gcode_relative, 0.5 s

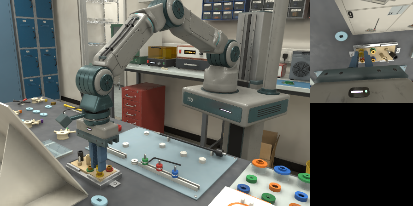R 701 160 51, 1 0 -100, 29 -96 0, 17. Camera 922 724 385, -56 -79 -27, -82 57 2

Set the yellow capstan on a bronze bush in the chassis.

G91 G1 X0.4 Y-0.3 Z-1.3 A0.0 B0.0 C0.0 S31.6
